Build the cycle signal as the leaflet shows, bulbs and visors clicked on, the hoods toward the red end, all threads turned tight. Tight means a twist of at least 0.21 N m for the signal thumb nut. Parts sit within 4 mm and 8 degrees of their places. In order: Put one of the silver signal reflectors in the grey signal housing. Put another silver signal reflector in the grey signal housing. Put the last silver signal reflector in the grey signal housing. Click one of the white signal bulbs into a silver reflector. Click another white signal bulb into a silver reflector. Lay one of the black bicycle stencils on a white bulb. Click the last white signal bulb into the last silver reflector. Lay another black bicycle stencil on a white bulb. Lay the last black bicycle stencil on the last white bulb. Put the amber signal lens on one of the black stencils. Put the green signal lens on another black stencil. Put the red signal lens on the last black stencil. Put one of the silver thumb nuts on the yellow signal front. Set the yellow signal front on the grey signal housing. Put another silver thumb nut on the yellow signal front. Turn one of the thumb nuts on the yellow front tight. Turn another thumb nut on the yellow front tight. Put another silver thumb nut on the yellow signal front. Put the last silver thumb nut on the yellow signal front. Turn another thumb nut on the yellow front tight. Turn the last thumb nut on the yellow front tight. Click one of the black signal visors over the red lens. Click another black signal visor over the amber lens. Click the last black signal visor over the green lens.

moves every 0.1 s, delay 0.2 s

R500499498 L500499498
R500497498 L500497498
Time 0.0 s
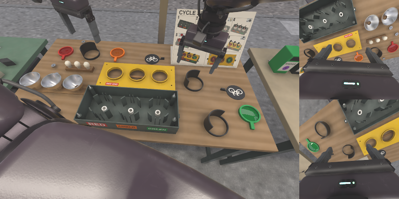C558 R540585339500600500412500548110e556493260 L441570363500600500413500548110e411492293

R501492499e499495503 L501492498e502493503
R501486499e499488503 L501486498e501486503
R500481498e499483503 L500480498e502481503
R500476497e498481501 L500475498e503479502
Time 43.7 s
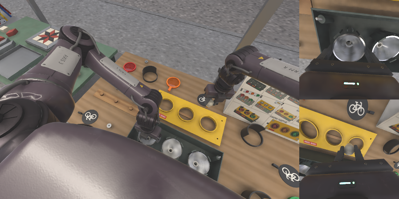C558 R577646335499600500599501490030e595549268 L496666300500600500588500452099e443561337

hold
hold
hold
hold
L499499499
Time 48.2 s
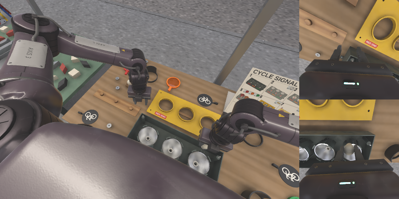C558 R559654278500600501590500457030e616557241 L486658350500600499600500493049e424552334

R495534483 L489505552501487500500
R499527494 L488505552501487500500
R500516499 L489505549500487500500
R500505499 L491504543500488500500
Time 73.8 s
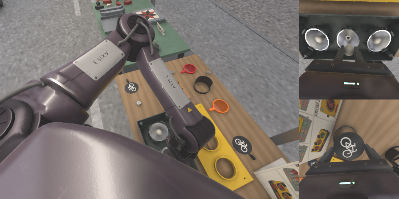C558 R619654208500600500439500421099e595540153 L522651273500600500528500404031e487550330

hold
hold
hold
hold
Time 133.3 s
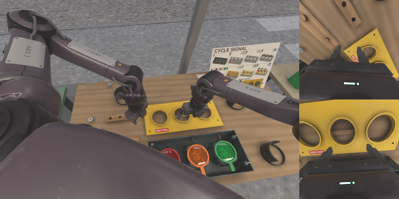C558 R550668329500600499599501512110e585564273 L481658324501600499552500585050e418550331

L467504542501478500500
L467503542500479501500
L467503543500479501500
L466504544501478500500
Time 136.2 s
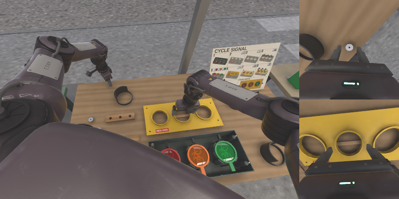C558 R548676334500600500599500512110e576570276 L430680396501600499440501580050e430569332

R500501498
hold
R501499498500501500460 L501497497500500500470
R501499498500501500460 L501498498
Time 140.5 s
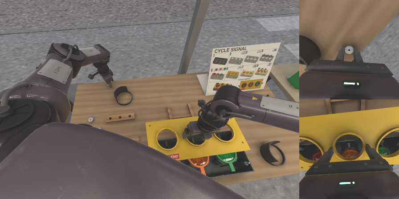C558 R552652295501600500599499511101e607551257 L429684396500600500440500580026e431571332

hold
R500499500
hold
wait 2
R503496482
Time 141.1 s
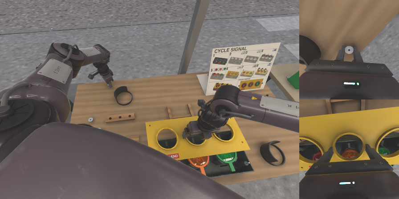C558 R552652295501600500599499511101e606551257 L429684396500600500440500580026e431571332

R505494465
R507495456
R507499456
R504507468499500501500
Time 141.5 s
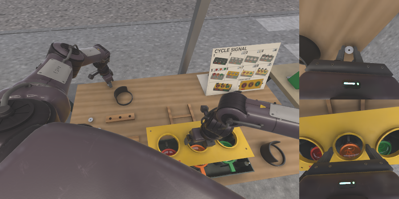C558 R554651283501600501599499511101e612551250 L429684396500600500440500580026e431571332

R502512484
R501508494
hold
hold
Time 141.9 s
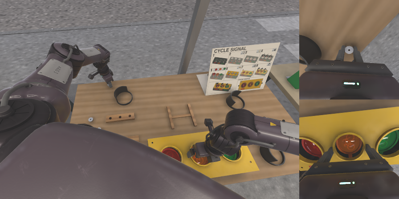C558 R555655275500600500599500511101e614554246 L429684397500600500440500580026e431572332

hold
hold
hold
R500499499
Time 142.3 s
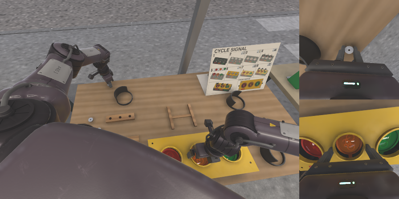C558 R555655275500600500599500511101e614554246 L429684396500600500440500580026e431572332

hold
R500500499
R500502499
R500504498
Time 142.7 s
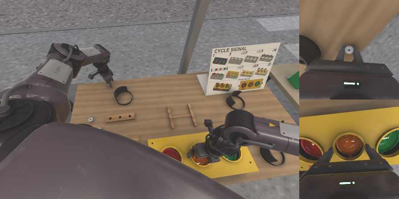C558 R555655275500600500599500511101e614554246 L429684396500600500440500580026e431572332

R501505498
R501504498
R500504499
R500504499
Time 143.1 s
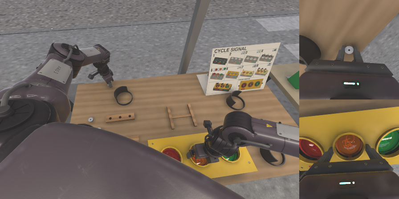C558 R555658275500600500599500511101e614555246 L429684396500600500440500580026e431572332

R500503499
R500503499
R500504498
R500504498
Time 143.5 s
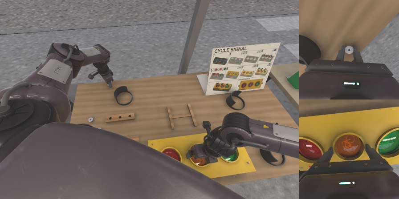C558 R555660275500600500599500511101e614557246 L429684396500600500440500580026e431572332

R500504498
R500498499500500500500
hold
hold
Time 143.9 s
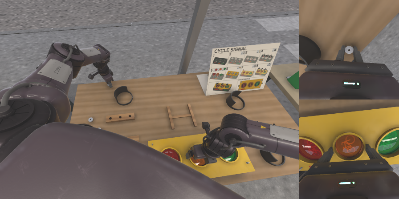C558 R555661275501600500599499511101e614557247 L429684397500600500440500580026e431572332

hold
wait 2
R500500498500500501510
hold
hold
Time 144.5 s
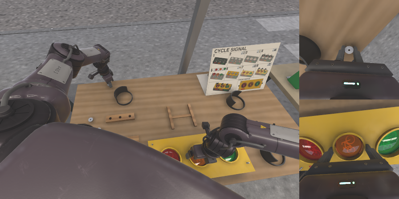C558 R555661275501600500599499511101e614557247 L429684396500600500440500580026e431572332

hold
hold
hold
R500499499500500500460
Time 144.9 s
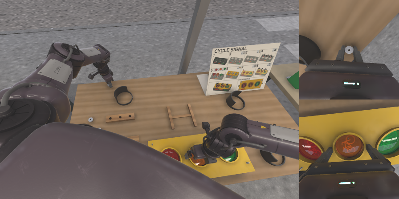C558 R555661275500600500599500511110e614558246 L429684396500600500440500580026e431572332

R500490499500499500460 L500487498
R500478499500499500460 L500470498
R489473503500493500460 L500455497
R475473508500483500460 L500446497
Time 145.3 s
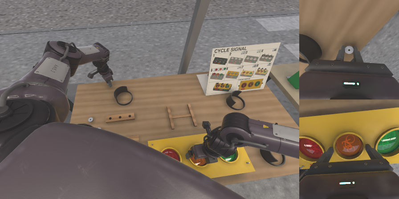C558 R554657275500600500599500512090e614555246 L429678396500600500440500580026e426566332

R463481514501474500500 L500445497
R455493518501468500500 L501450498
R452500519500465500500 L501467499
R452501519500465501500e456498537 L501486498
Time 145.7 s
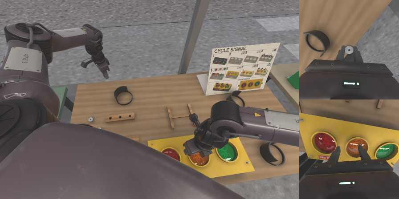C558 R539649282500600501588500547050e604552261 L430655397500600500440500580026e415553330

R452501519500465501500 L501497498
R452501518500466500500
R455501516500468501500
R460500515501471501500
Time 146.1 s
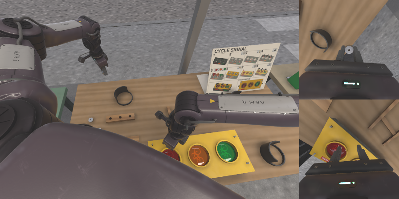C558 R518650290500600499551500586050e583551276 L430652396500600500441500580026e415552329

R474499510501481501500
R490499503 L501498498
R500499499501499500500
hold
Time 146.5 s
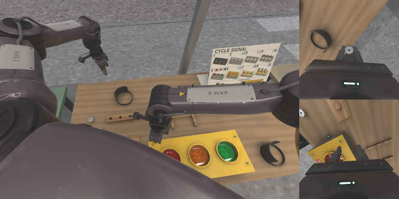C558 R506650296499600500524501597050e573551280 L430652396500600500440500580026e416552329

R501500498500500500500
R500500499
hold
L499500499
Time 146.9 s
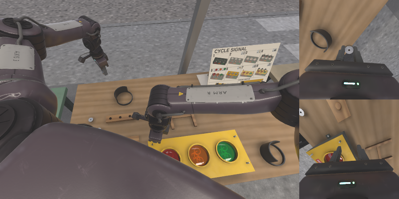C558 R506650296500600500523500597050e572551281 L430652396500600500441500580026e415552329

hold
hold
hold
hold
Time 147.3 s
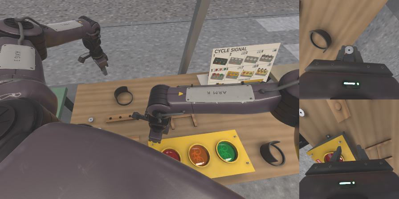C558 R506650295500600500523500597050e572551281 L430652396500600500441500580026e415552329

B499500501
B497499509
B492497521
B486495535
B481494546
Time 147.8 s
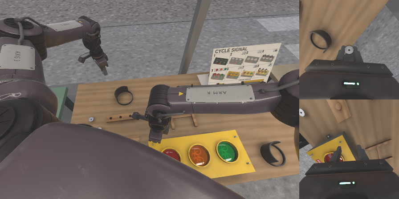C558 R506650295499600500524500597050e571551280 L430652396500600500441500580026e413552327

B478492556
B475491563
B473490569
B473489572
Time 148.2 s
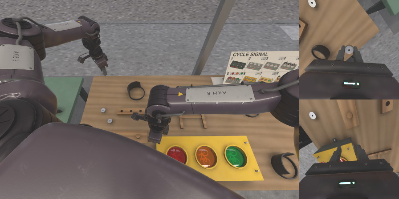C558 R506650295500600500523500597050e570551281 L429652396500600500440500580026e412552325

B473489573
B473490572
B474490567
B476491561
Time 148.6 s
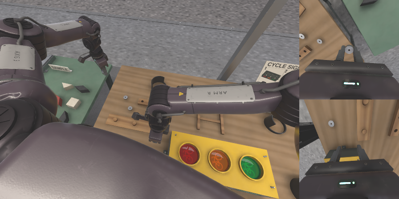C558 R506650295500600500523500597050e570551281 L430652396500600500440500580026e412552325

B480493552
B484495542
B488496530
B493498517
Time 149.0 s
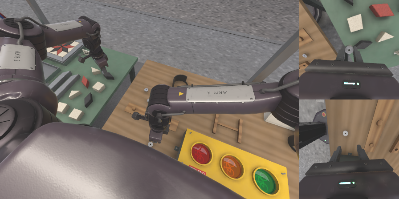C558 R507650296500600500523500597050e572551282 L430652397500600500440500580026e415552328

hold
hold
R500510500500489500500 B500500500
R498521500500480500500
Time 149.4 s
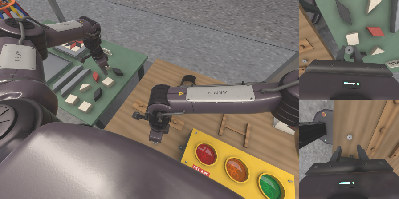C558 R507650296500600500524500597050e572551281 L430652397500600500441500580026e416552330

R498532499501483500500
R499539499501490500500e490526500
R500538499500495500500e494533497
R501532499e497532495
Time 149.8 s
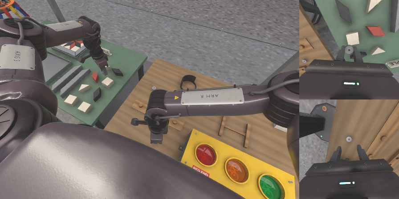C558 R506662296500600500501500600050e568557281 L430652396500600500441500580026e415552329

R502519499e499521496
Re498507499
hold
hold
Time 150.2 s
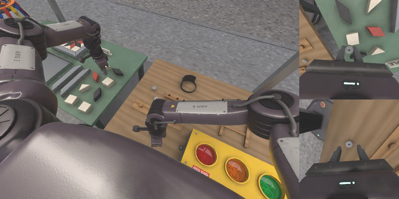C558 R506673296500600500498500600050e567566279 L430652396500600500441500580026e415552329

hold
hold
R501514499e498513497
R502527498e497526493
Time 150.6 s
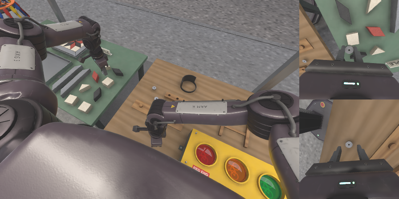C558 R506673296500600500498500600050e568566280 L430652396500600500440500580026e416552329

R502526497e497523493
R501517498501500500500
R500508499
R500502499
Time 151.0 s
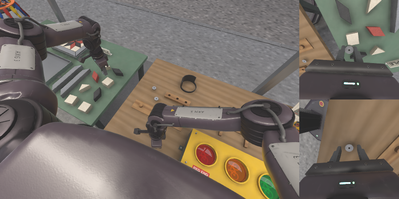C558 R506683296500600500499500600050e566575277 L430652396500600500441500580026e415552329

hold
R501499499500500500470
R501499499
hold
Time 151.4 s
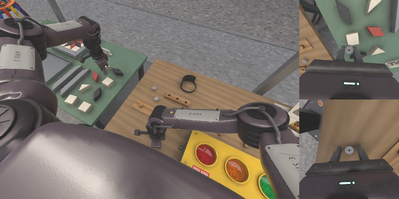C558 R506684296500600500498500600050e566575277 L430652396500600500440500580026e416552329

hold
hold
hold
hold
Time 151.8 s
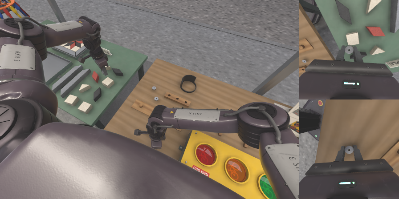C558 R506684296500600500498500600026e566575277 L430652396500600500441500580026e415552329

R500499498500500500492
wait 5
R501484499 L513498483500502500500
R503468498 L527498468500505500500
R512458495500502500500 L534497460500506500500
R523456491500504500500 L536497457500506500500
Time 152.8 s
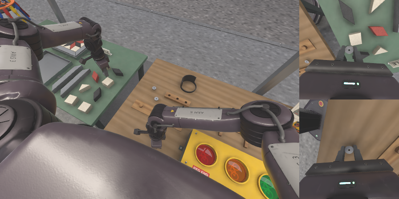C558 R507677296500600500498500600026e569571277 L436652390500600500444500583026e411551326

R536463487500507500500 L538497457500507500500
R545474484500509500500 L538498457500507499500
R550483482500509500500 L537498457499507500500e500498501
R552488481499510500500 L537498457499507500500e504498503
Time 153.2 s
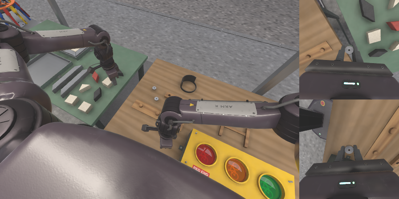C558 R521661291500600501508499600026e586561273 L451651371500600501452499588026e405551322

R552490481499510500500 L537498458500506500500e506500505
R552491481500510500500 L537498457500506500500e509502507
R552492481500510499500 L537498457500507499500e514502510
R553492482500510499500 L537498457499507500500
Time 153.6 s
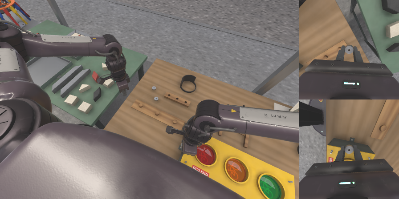C558 R544657283499600500524500597026e606555258 L467651352500600501461499592026e406551324

R552492481500510500500 L536498458500507500500
R552492481500510500500 L537498457500507500500
R553492481500510500500 L537498457500506500500
R553491481500510500500 L536498458500506500500e540504517
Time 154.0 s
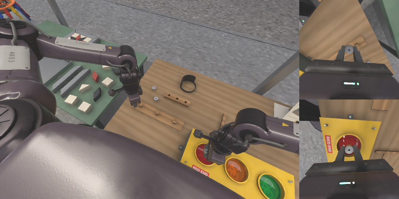C558 R567653275500600501539500592026e620550235 L483650334500600500471500596026e416552330

R552491481499510500500 L537498458499507499500e543502516
R552492481499510499500 L537498458499507499500e551499514
R552492481500510499500 L536498458500507500500e557497512
R552492482500510500500 L536498458500507500500e560498507
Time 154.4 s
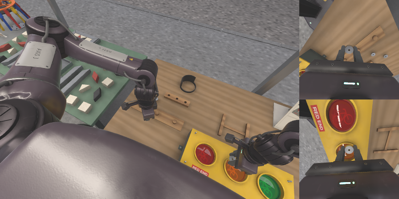C558 R590650266500600500552500585026e624547209 L499650315500600500481500598026e435554337

R551491482500510500500 L536498457500506500500e561495503
R551491482500510499500 L536498458500506500500e563496496
R551491482500510499500 L536498458500507500500e560500491
R550492482500510500500 L535498458499507499500e558496484
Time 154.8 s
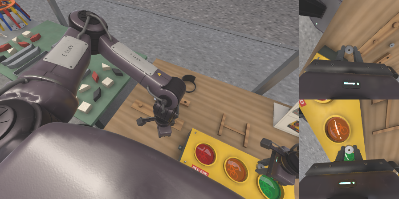C558 R613646258500600500565500576026e621548191 L515649296499600500491500600026e463552338

R550493482500510499500 L535498458499507499500e556493480
R549497483500510499500 L534498459500507500500
R540508486499508500500e501500503 L532498462500506500500
R528515490500505499500e503496509 L527498468500505499500
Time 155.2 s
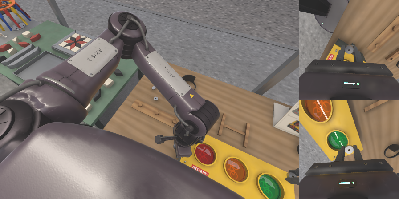C558 R636643250499600501576500565026e618549183 L531648278499600500502500600026e488550329

R513512495500503499500 L514499482
R502503499500501499500
hold
hold
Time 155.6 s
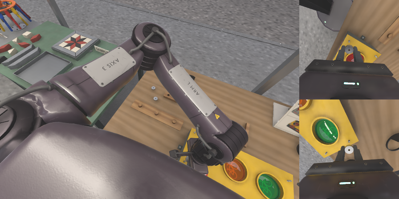C558 R643649248500600500579500561026e618549185 L538648269500600500506500600026e496552323

L499500499
hold
R499500499
R497499500
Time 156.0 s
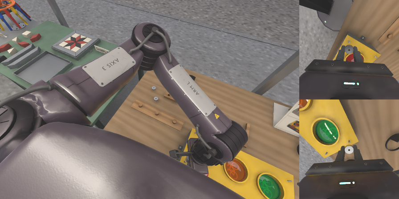C558 R644649248500600500579500561026e619549185 L539648269500600500506500600026e497552322

hold
hold
hold
R499499499
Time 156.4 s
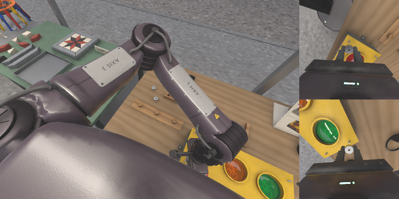C558 R643649248500600500579500561026e619549185 L538649269500600500506500600026e497552322

R499505499 L498504500
R498514501 L496514500
R498517502 L495518500
R498514501 L497515500
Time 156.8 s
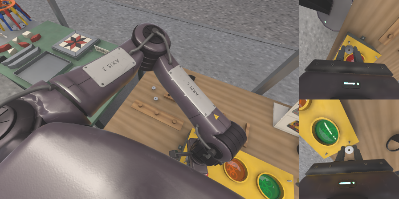C558 R643652248500600500579500561026e619549186 L538652269500600500507500600026e497554323

R498509500 L498509499
L498503499
R499499499
hold
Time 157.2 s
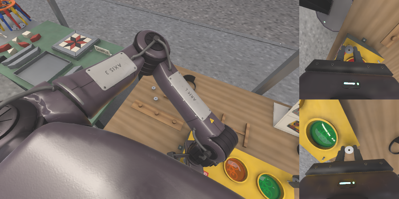C558 R643657248500600500579500561026e620550188 L537656269500600500506500600026e497556322

hold
hold
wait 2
R498498500 L499500501
R497498500
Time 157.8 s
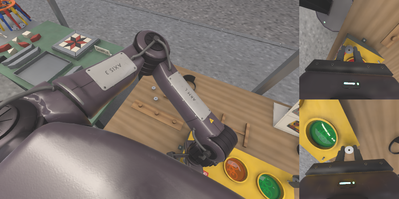C558 R643657248500600500579500561026e620550188 L537656269500600500506500600026e497556322

L498499500
hold
hold
hold
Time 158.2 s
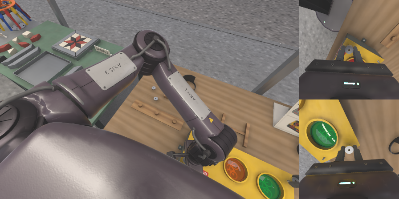C558 R643656248500600500579500561026e620550188 L537656269500600500506500600026e497556322

hold
L498500499
hold
L498500499
L498502499
L499505499
L499505499
L499505500
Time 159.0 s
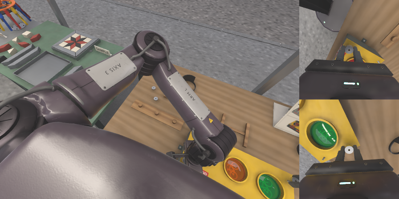C558 R643656248500600500579500561026e620550188 L537657269500600500506500600026e497557322

L499499500500500500504
hold
L499500499
hold
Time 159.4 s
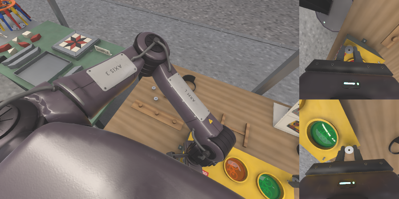C558 R643657248500600500579500561026e620550188 L537657269500600500507500600025e497557322

hold
hold
hold
hold
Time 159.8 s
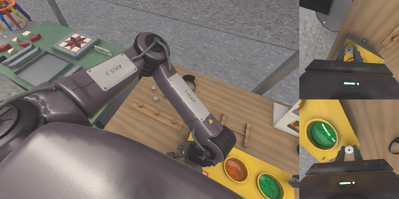C558 R643656248500600500579500561026e620550188 L537658269500600500507500600025e497557322

L499499499
L499500499
hold
L499502499
L499505499
L499499500
hold
L499500500
